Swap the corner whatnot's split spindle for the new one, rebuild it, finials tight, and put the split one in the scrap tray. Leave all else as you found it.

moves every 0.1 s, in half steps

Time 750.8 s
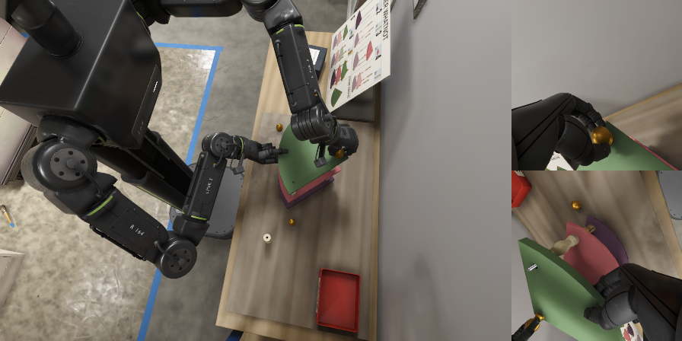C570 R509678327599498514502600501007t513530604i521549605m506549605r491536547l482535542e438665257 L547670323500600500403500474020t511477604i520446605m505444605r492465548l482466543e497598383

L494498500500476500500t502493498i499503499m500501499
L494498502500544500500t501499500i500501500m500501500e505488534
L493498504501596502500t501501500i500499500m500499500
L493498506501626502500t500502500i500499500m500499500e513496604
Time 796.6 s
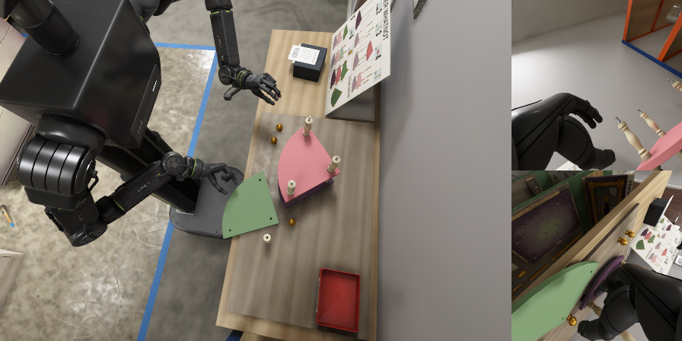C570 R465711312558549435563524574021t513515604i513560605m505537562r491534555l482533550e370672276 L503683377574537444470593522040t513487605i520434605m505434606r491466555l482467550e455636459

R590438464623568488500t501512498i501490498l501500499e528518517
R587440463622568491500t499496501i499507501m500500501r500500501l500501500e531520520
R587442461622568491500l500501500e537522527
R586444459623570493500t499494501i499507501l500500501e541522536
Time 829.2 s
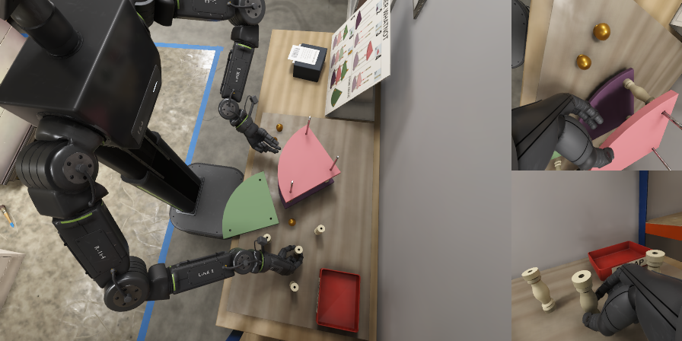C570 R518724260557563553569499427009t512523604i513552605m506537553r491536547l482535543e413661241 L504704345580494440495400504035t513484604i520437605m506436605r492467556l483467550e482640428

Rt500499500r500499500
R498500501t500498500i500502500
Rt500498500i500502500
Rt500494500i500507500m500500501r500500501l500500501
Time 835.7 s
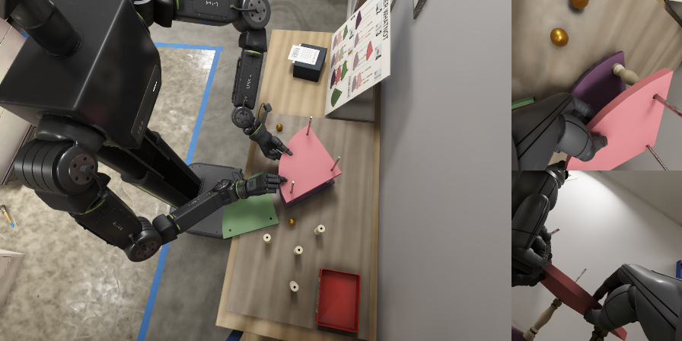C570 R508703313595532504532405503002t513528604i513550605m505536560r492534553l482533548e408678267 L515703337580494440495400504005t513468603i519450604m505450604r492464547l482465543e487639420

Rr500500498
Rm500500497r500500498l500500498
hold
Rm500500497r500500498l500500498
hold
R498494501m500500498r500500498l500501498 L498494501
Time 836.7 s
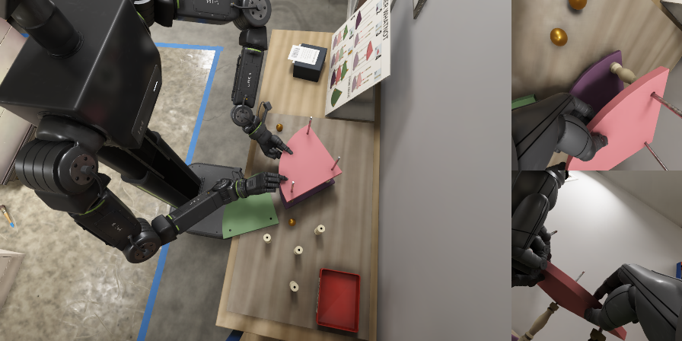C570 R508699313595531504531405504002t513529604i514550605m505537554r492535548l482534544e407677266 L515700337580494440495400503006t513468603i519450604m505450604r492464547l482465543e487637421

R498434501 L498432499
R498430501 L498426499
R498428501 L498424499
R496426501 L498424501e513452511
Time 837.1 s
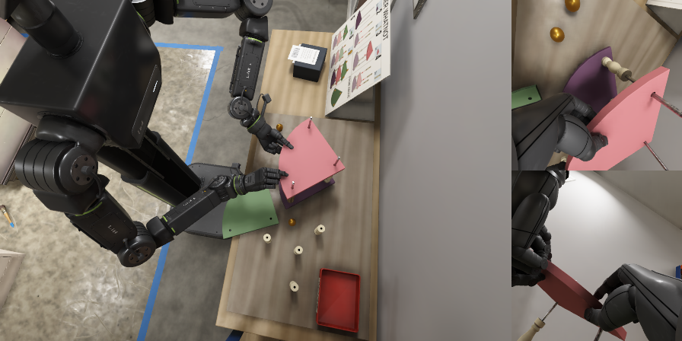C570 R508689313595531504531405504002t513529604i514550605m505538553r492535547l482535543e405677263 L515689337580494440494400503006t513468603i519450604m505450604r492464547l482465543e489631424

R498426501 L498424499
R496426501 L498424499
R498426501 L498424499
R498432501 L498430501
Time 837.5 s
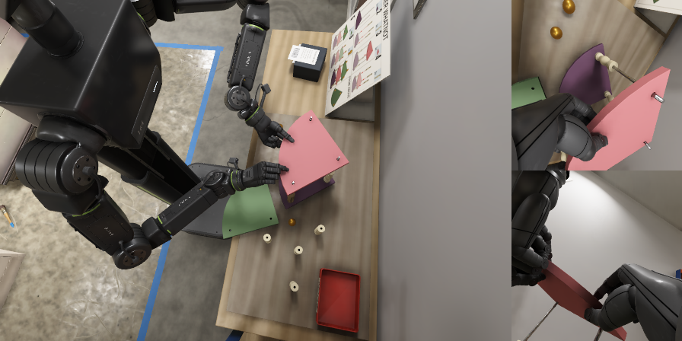C570 R508677313595531504531405504002t513529604i514550605m505538553r492535547l482535543e402676262 L515677337580494440494400503006t513468603i519450604m505450604r492464547l482465543e490624425

R498442501 L498442499
R496460501 L498458499
R496476501
L498488501
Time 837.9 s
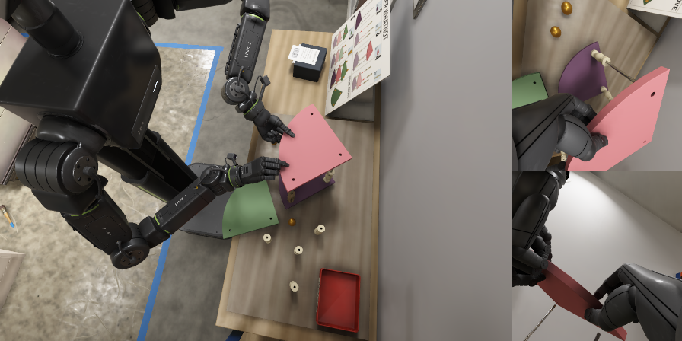C570 R508670313595531504531405504002t513529604i513550605m505538553r492535547l482535543e401676262 L515670337580493440494400503006t513468603i519450604m505450604r492464547l482465543e491619427

hold
hold
hold
Rt501505499i501494498
Rt501500500i500499500
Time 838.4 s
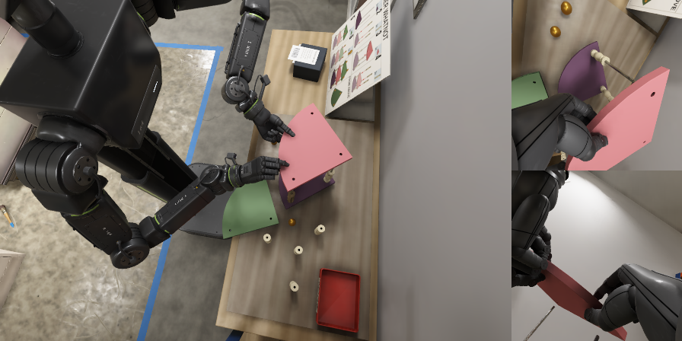C570 R508669313595531504531405504003t513529604i513550605m505538553r492535547l482535543e401676263 L515669337580493440494400504006t513468603i519450604m505450604r492464547l482465543e491619427

Rt500499500i500501500
Rt500499500i500502500
Rt500498500i500502500
Rt500497500i500503500
Rt500491500i500509500m500499503r500499502l500498502
Rt500487500i500513500m500498504r500499505l500499502
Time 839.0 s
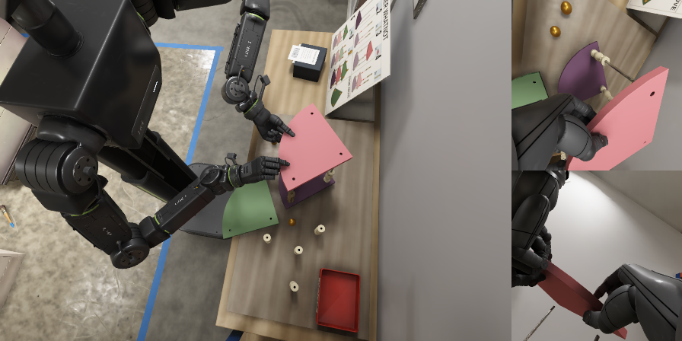C570 R508669313595531504531405504010t513524604i513555606m505537553r492535548l482535543e401676263 L515669337580493440494400504005t513468603i519450604m505450604r492464547l482465543e491619427

Ri499511500m500499507l500498505 Lt508459467i497524487m499523485
Rl500500503
Rm500501505r500500502
Rr500500502l500500501
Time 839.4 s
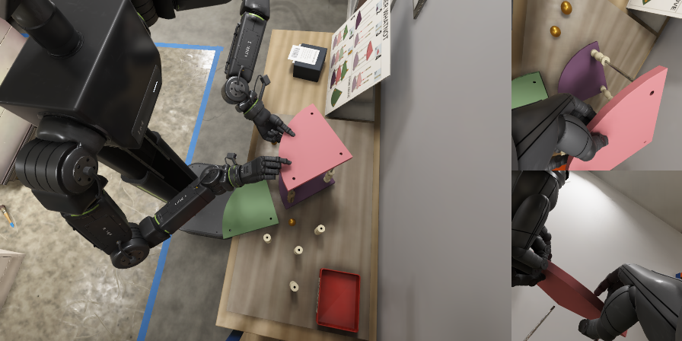C570 R508669313595531504531405504025t513514604i513566606m505536560r492534552l481534547e401676263 L515669337580493440494400504006t514468603i519450604m505450604r492464547l482465543e491619427

Rr500499503l501499503
Rm500500501
R483500499
R460500497
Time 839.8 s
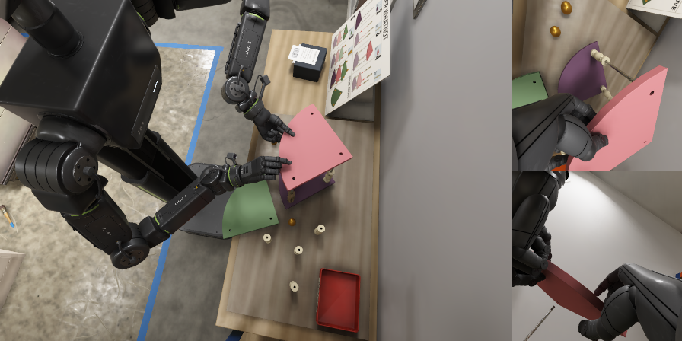C570 R508669313595531504531405504026t513513604i512566606m505537562r492533555l482533550e401676262 L515669337580493440494400504006t514468603i519450604m505450604r492464547l482465543e491619427

R431504484508500506500
R413516462524502518500
R412532438547506533500 L494494514499502498500
R420552416565508548500 L490488538499504498500
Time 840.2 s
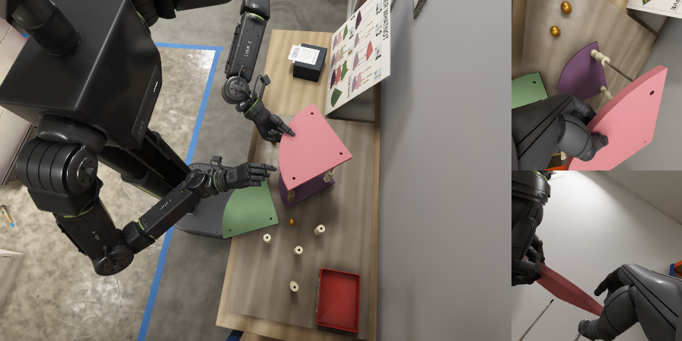C570 R496671309592538506538408494026t513513604i512566606m505537562r492533555l482533550e390673257 L515669337580493440494400504006t514468603i519450604m505450604r492464547l482465543e491619427

R454574417581510558500 L487484572499508498500
R496598435587510565500 L483482600499512498500
R541618459590512568500 L482484619499514498500
R573630479590510568500e573520502 L478488629499516498500e380476644
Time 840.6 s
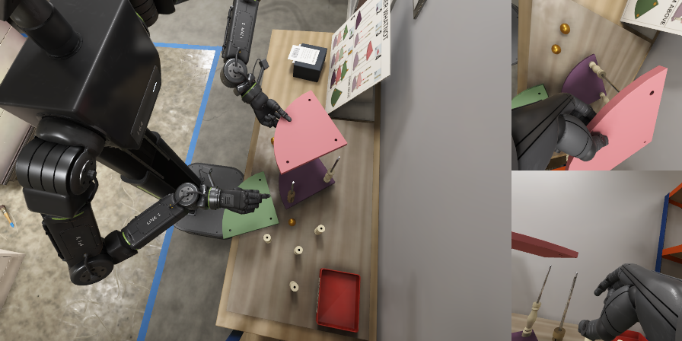C570 R493686298576560525564437456026t513513604i512566606m505537562r492533555l482533550e384669253 L512667350576493436494400504005t514468603i519450604m505450604r492464547l482465543e482615443

R585626491584510564500e595520498 L479492633499516498500e355484641
R581616494574508556500e602512492 L477496633499516498500e336488627
R565592494559508546500 L477496631501516498500e327486607
R546566493543506534500 L475496632501516498500e326482584
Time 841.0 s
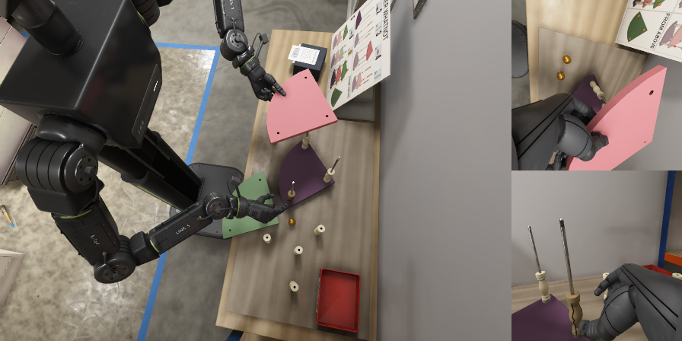C570 R506706298557565550575484435026t513513604i512566606m505537562r492533555l482533550e398671253 L509667371570493429494400504005t514468603i519450604m505450604r492464547l482465543e458612464

R528540496527504522500 L476496627501516498500e335480563
R513520496516502512500 L476498623499514498500
L482496605499512496500
L488494582
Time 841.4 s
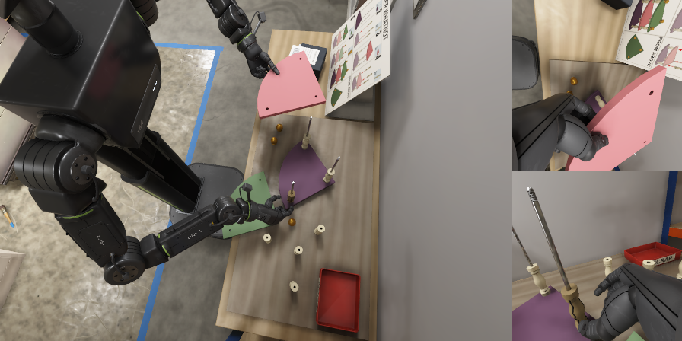C570 R509711297552564557574500433026t513513604i512566606m505537562r492533555l482533550e404671253 L505667391564493423494400504005t514468603i519450604m505450604r492464547l482465543e433609472

L492492554498506494500t506459468
R499500498
L499494511499502498500
hold
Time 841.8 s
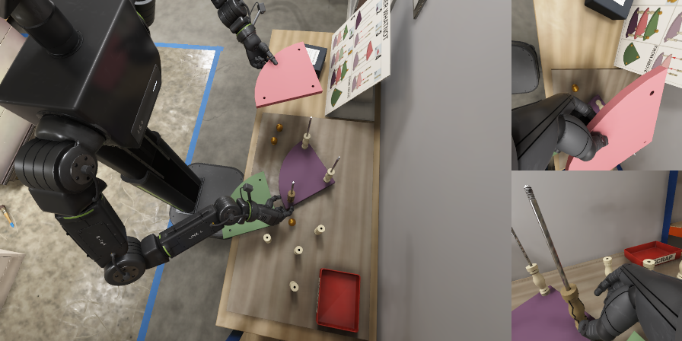C570 R509711297551564557574500433026t513513604i512566606m505537562r492533555l482533550e404671253 L504666398562492422492400504005t514468603i519450604m505450604r492464547l482465543e429604473

hold
hold
hold
R506510507t500503500i500497500
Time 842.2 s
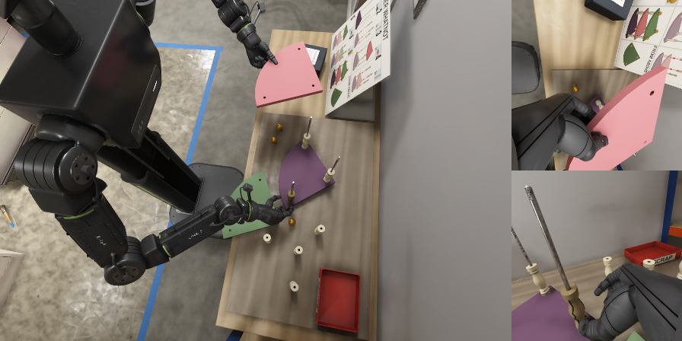C570 R509711297551564557574500433026t513513604i512566606m505537562r492533555l482533550e404671253 L504666398562492422493400504005t514468603i519450604m505450604r492464547l482465543e429604473

R515522515
R521528521498500501500t500508499i501492499m500500498r500501498l500500499
R521528523t500504500i500495500m500500501r500501500l500501500 L498498499
R517524522t500504500i500495500m500500501l500500501
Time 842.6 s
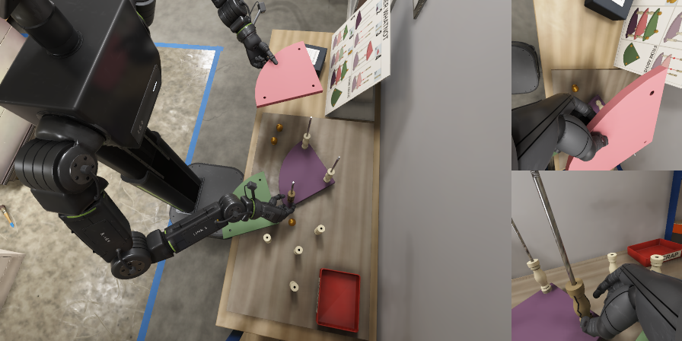C570 R512715300551565557574500433017t513519604i513560605m505537561r492534554l482533550e407674257 L504666398562492422493400504005t514468603i519450604m505450604r492464547l482465543e429604473

R514520519t500502500i500496500m500500501r500500501l500500501
Rt500503500
Rt500501500
Rt500505499i500494499m500500499r500500499l500500499
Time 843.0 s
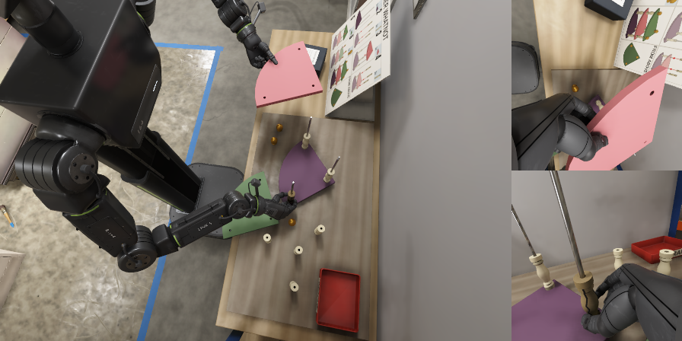C570 R514718303551565556574500433013t513521604i513557605m505536562r492534555l482533551e408675260 L504666398562492422493400504005t514468603i519450604m505450604r492464547l482465543e429604473

R498500499t500503500i500497500m500501500r499500500
Rt500503500i500496500m500500501
Rt500499500i500501500m500500501
Rt500504499i501495498m500500499r500500499
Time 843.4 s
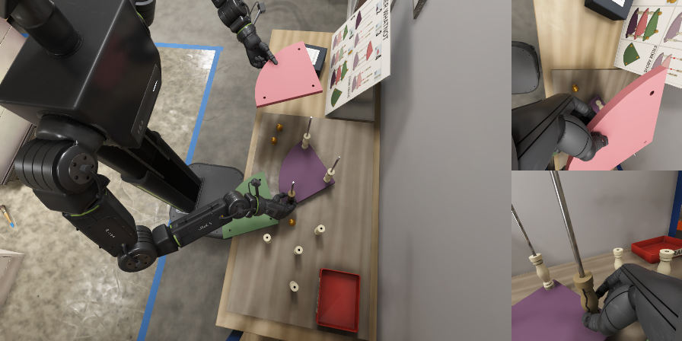C570 R514718303551565556574500433010t513522604i513554605m505537563r491534555l482533550e408675260 L504666398562492422493400504005t514468603i519450604m505450604r492464547l482465543e429604473

Rt500508498i501491497m500500497r500500497l501500498
Rt500510497i501490497
Rt501510498m500500497
Rt501511498m500500497r500500498l501500498
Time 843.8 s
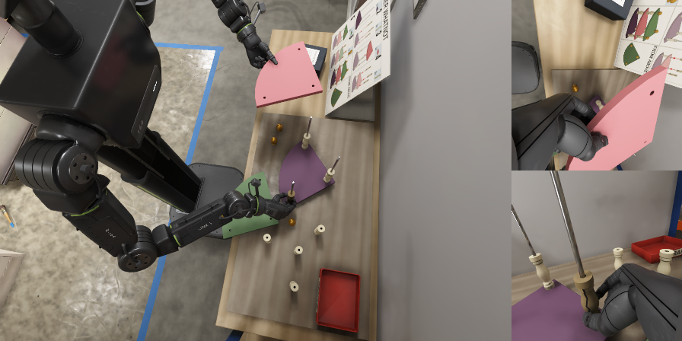C570 R514718303551565556574500433008t513524604i513552604m505537559r491534553l482533548e408675260 L504666398562492422493400504005t514468603i519450604m505450604r492464547l482465543e429604473

Rt501510498r500500498
Ri502490497m500500497r500500498l500500498
Rr500500498l500500498
hold
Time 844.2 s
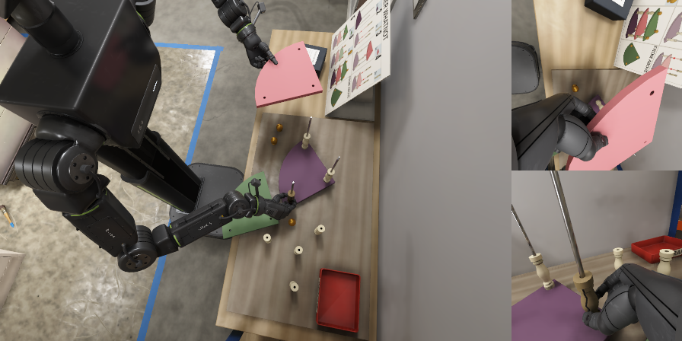C570 R514718303551565556574500433008t513524604i514552605m505537556r491534550l482533545e408675260 L504666398562492422493400504005t514468603i519450604m505450604r492464547l482465543e429604473

Rm500500498r500501498l500501498
hold
hold
Rm500501498r500501498l500501499
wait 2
R497478497
R497454497
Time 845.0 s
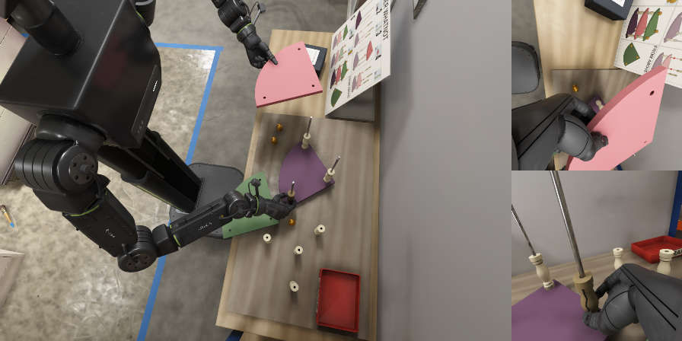C570 R514717303551565556574500433009t513524604i514552605m505538553r492535547l482535543e408675260 L504666398562492422493400504005t514468603i519450604m505450604r492464547l482465543e429604473

R497422497e509482464
R498402499e513476457
R498388499e517474456
R498382499e522474459
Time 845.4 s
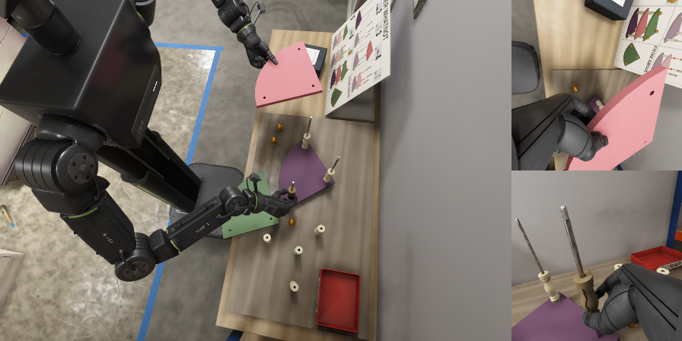C570 R514704303551565556574500433009t513524604i514552605m505538553r492535547l482535543e410672254 L504666398562492422493400504005t514468603i519450604m505450604r492464547l482465543e429604473

R498380499e523474464
R498380499e528474467
R498378499e532474472
R498380501e537476475 Lt506459469
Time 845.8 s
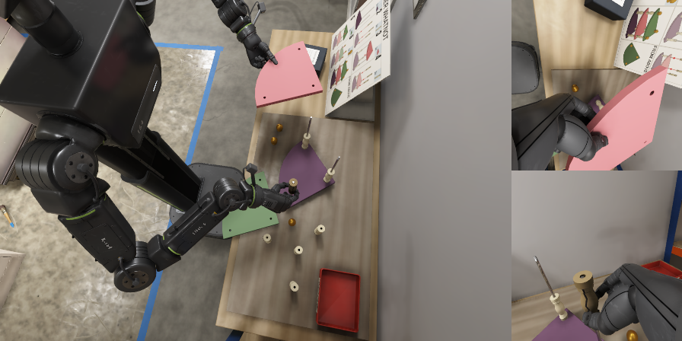C570 R514685303551565556574500433009t513524604i514552605m505538553r492535547l482535543e414668249 L504666398562492422493400504005t514468603i519450604m505450604r492464547l482465543e429604473

R498380501e542476480
R498384499t501511497i501491498r500501500e545476483
R498396499e544478486
R498416494498498499500e540478487
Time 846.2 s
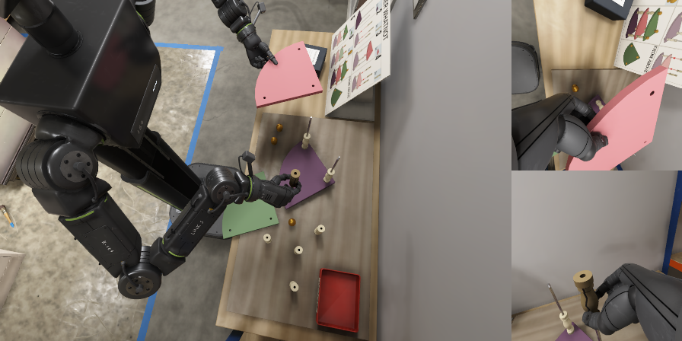C570 R514668303551565556574500433009t513524604i514553605m505538553r492536547l482535543e421664246 L504666398562492422493400504006t514468603i519450604m505450604r492464547l482465543e429604473

R512462470480492502500
R528508436459484503500
R545550400435478506500
R555574377421472508500
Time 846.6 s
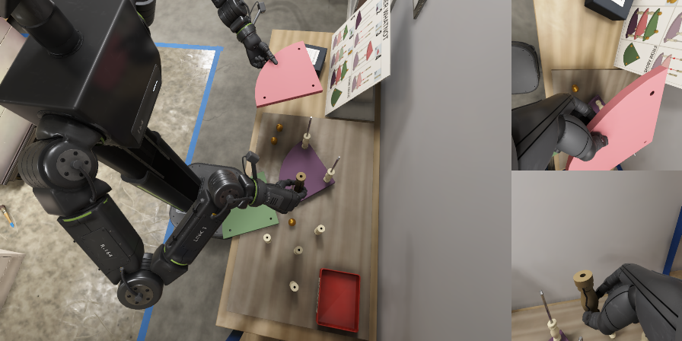C570 R517663297548572550577492437008t513525604i513553605m505538553r492536547l482535543e424658240 L504666398562492422493400504006t514468603i519450604m505450604r492464547l482465543e429604473

R561586364412468512500
R564590359409466515500
R564592357409466517500e533452476
R562594360410464519500e540460489
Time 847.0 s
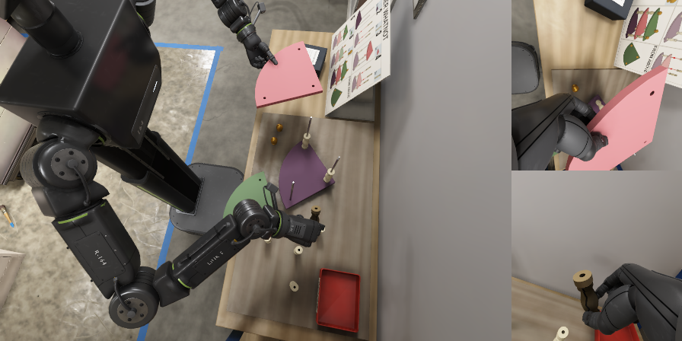C570 R528679273535593513589471464008t513525604i513553605m505538553r492536547l482535543e428649234 L504666397562492422493400504006t514468603i519450604m505450604r492464547l482465543e429604473

R562596360411464523500e550468500
R562596360412462527500
R563598362415462530500
R562596364417462532500
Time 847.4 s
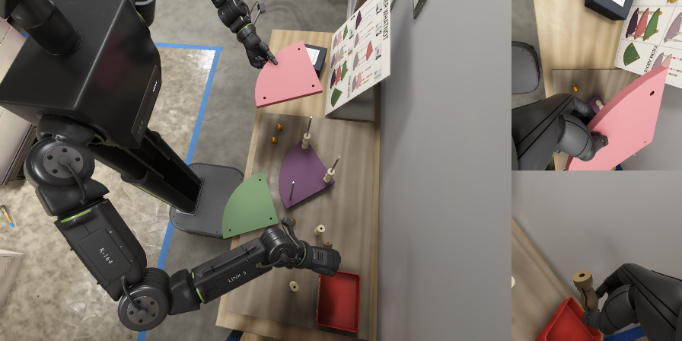C570 R538695249523594474597475497008t513525604i513553605m505538553r492536547l482535543e436645235 L504666398562492422493400504006t514468603i519450604m505450604r492464547l482465543e429604473

R557588376426464531500
R549576393435470529500
R535556419450476522500
R522538446465484514500
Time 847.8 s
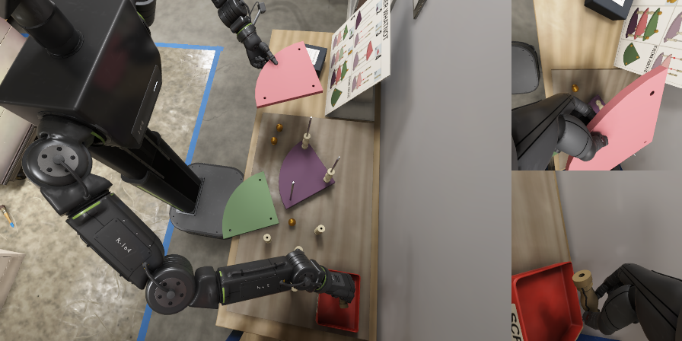C570 R546707231517583447598492519008t513525604i513553605m505538553r492536547l482535543e448644243 L504666397562492422493400504006t514468603i519450604m505450604r492464547l482465543e429604473

R510520470479490508500
hold
hold
hold
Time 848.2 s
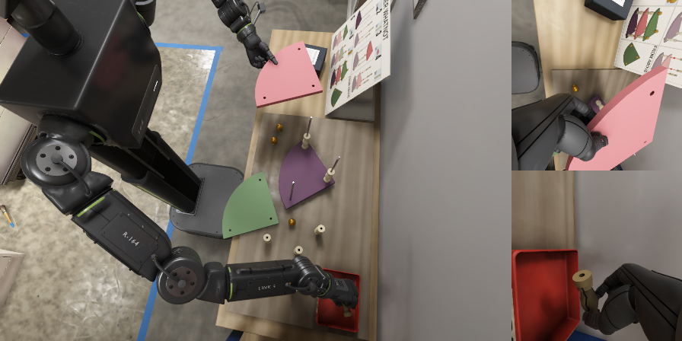C570 R549710226516577438597500525008t513525604i513553605m505538553r492536547l482535543e451644246 L504666398562492422493400504006t514468603i519450604m505450604r492464547l482465543e429604473

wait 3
R498500501
R497500503 Lt505459470
hold
hold
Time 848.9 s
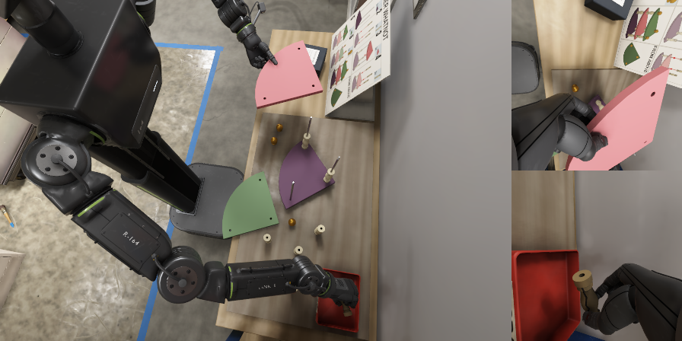C570 R549710226516577438597500525008t513525604i513553605m505538553r492536547l482535543e452644246 L504666398562492422493400504006t513468603i519450604m505450604r492464547l482465543e429604473

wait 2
R498504499 L498502499
R498516499e505514503 L498514499e502518499
R498534501e505532503 L498534499e504536499
R498552501e505550505 L498554499e502554499
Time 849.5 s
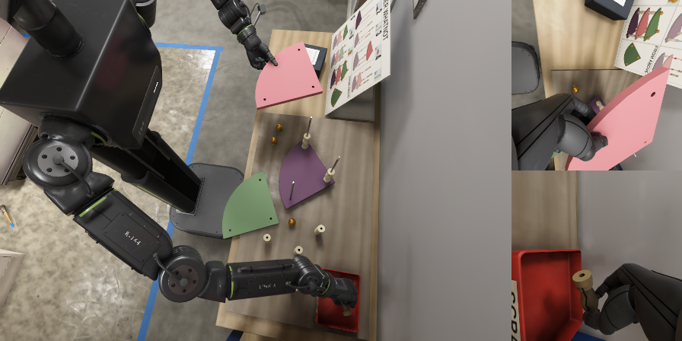C570 R549712226516577438597500525008t513525604i513553605m505538553r492536547l482535543e452646247 L504668398562492422493400504006t513468603i519450604m505450604r492464547l482465543e429606473

R498562501e507558509 L498564499e502566499
R498560501e504558507 L498560499e502562499
R498554499e503556503 L496552499e502556499
R498538499e498548494 L496538499e500542500
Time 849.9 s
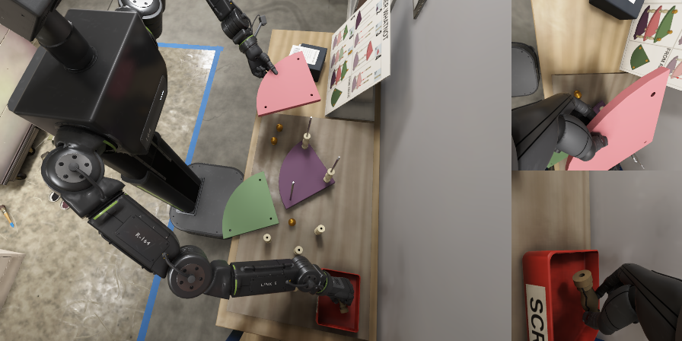C570 R549723226516577438597500525008t513525604i513553605m505538553r492536547l482535543e452655247 L505678398562492422493400504006t513468603i519450604m505450604r492464547l482465543e429616473

hold
hold
hold
hold
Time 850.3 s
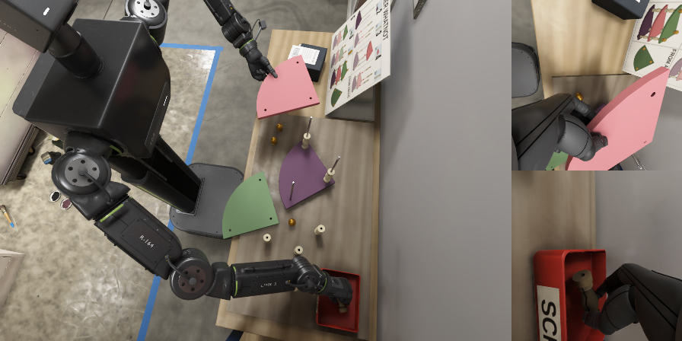C570 R549725226516577438597500525008t513525604i513553605m505538553r492536547l482535543e452659246 L504681397562492422493400504006t513468603i519450604m505450604r492464547l482465543e429619473

hold
R497506503502500499500
R499512502504500501500
R499514502
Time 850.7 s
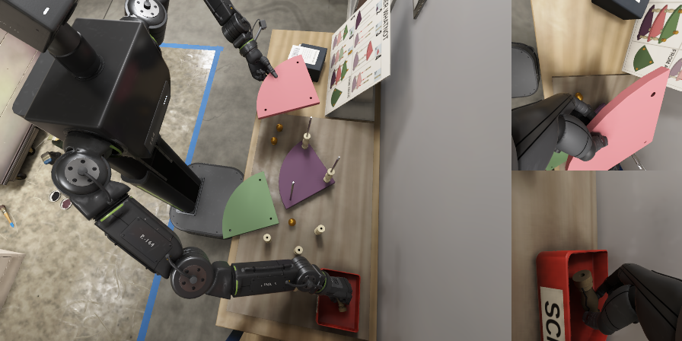C570 R549727226516577439597500525008t513525604i513553605m505538553r492536547l482535543e452659247 L504681398562492422493400504006t513468603i519450604m505450604r492464547l482465543e429619473

R498512501t501507498i501492497
R498508501t500502499i500497499
R496506499t500499500i500501500
Rt500499500i500502500
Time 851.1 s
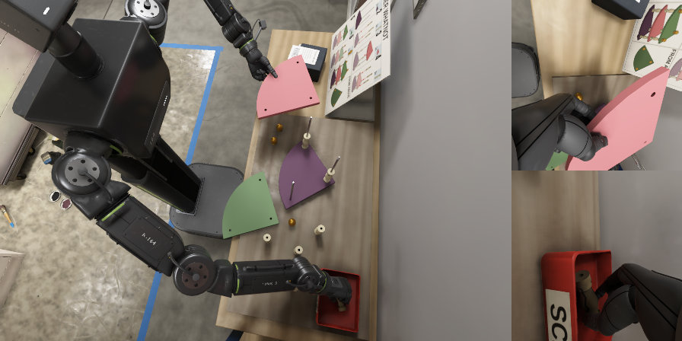C570 R549728226516578439597500525010t513523604i513554605m505538553r492536547l482535543e453660248 L504681398562492422493400504006t513468603i519450604m505450604r492464547l482465543e429619473

Rt500499500i500502500
Rt500498500i500502500
Rt500494500i500506500m500500501r500499501l500500501
Rt500495500m500499505r500499504l500499503
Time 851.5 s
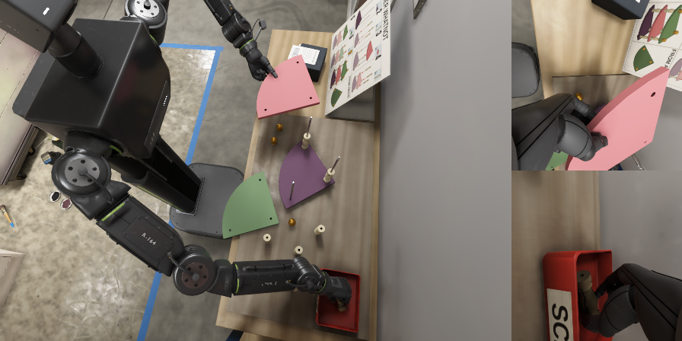C570 R549728226516578439597500525016t513520604i513558605m505538553r492535548l481535544e453660248 L504681398562492422493400504006t513468603i519450604m505450604r492464547l482465543e429619473

Rm500498506r500499503
Rm500499506r500499505l501499504
Rm500500505r500499504l500500503
R498498499i499501500r500499504
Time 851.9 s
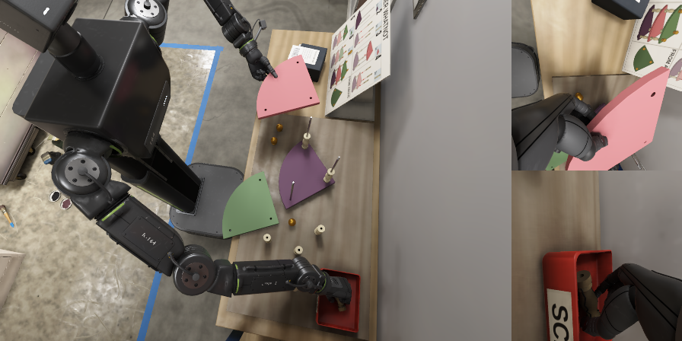C570 R549728226516578439597500525019t513518604i513561605m505536561r492534553l482534548e453660248 L504681398562492422493400504006t513468603i519450604m505450604r492464547l482465543e429619473

Rr500500502
Rm500500501r500500502l500500501
Rl501499502
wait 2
R498492501 L498492499
R498480501e502482501 L498480499e502482499
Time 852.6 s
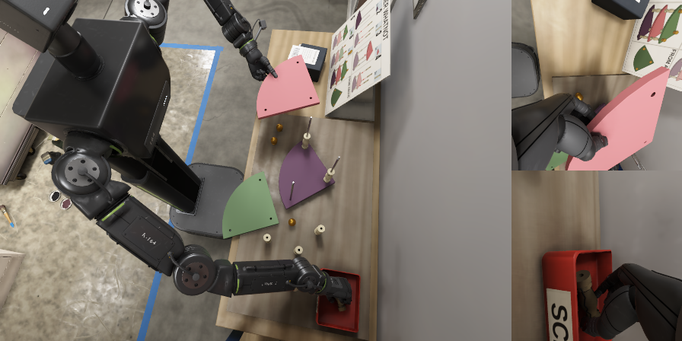C570 R549728226516578439597500525019t513517604i512562605m505536562r492534556l482533550e453660248 L504681398562492422493400504006t513468603i519450604m505450604r492464547l482465543e429619473

R498460499e502464499 L498462499e502464499
R496444499e499448498 L498444501e502446499
R496434499e499442496 L498432501e502436499
R496438499e499442498 L498434501e502438499
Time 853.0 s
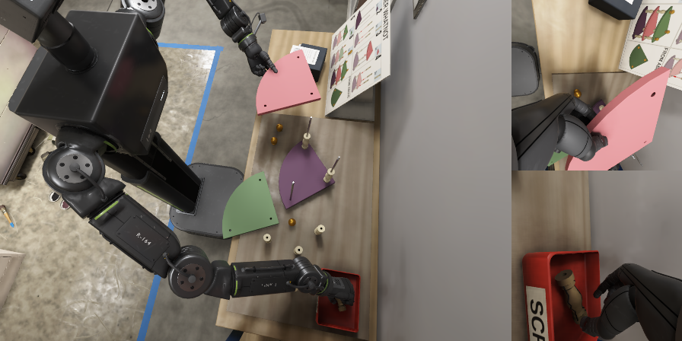C570 R549721226516578439597500525019t513517604i512562605m505536562r492534556l482533550e453653247 L504674398562492422493400504006t513468603i519450604m505450604r492464547l482465543e429612473

R496444499e503446503 L498442499e502446499
R498458499e508452512 L498458499e504460501
R498476501
hold
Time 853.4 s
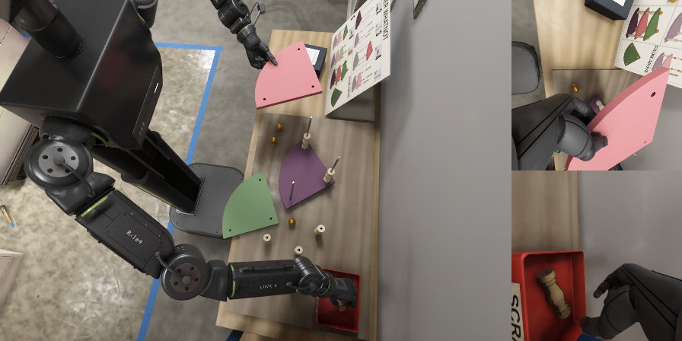C570 R549713226516578439597500525019t513517604i512562605m505536562r492534556l482533550e453645248 L504666398562492422493400504006t513468603i519450604m505450604r492464547l482465543e429604473

hold
hold
hold
R476486509513504494500t499497500i500502500
